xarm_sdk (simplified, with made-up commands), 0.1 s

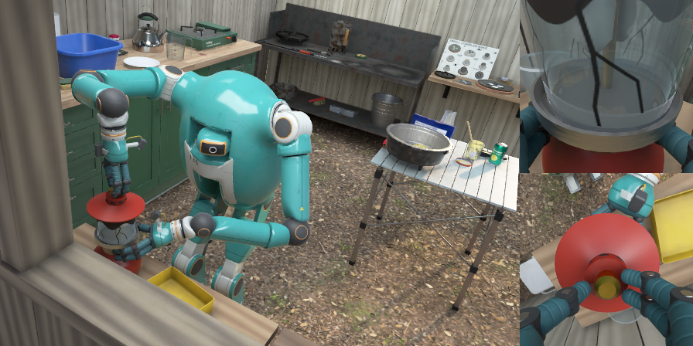R 525 -26 272, 0 -1 -100, 40 92 -1, 31, tips 0 -25 145, 12 23 146, -12 23 146. L 517 -17 86, 62 -74 -26, -77 -64 0, 74, tips 0 44 145, 12 -45 147, -12 -49 147. Base. Camera 1249 728 912, -79 -38 -48, -49 86 13
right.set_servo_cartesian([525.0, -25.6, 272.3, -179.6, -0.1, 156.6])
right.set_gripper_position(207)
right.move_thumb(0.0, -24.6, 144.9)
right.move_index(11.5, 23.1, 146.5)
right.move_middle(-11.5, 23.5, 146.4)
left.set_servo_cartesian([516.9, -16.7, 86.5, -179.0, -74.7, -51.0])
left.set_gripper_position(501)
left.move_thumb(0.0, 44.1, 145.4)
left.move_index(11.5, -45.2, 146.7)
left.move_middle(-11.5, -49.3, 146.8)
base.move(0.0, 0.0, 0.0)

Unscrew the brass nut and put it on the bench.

right.set_servo_cartesian([524.4, -25.1, 272.3, -179.5, 0.0, 128.9])
right.set_gripper_position(208)
right.move_thumb(0.0, -23.8, 144.8)
right.move_index(11.5, 22.8, 146.4)
right.move_middle(-11.5, 23.0, 146.3)
left.set_servo_cartesian([517.1, -16.7, 86.1, -180.4, -74.7, -49.6])
left.set_gripper_position(403)
left.move_thumb(0.0, 21.6, 142.5)
left.move_index(11.5, -25.1, 144.7)
left.move_middle(-11.5, -31.7, 146.0)
base.move(0.0, -0.1, 0.0)
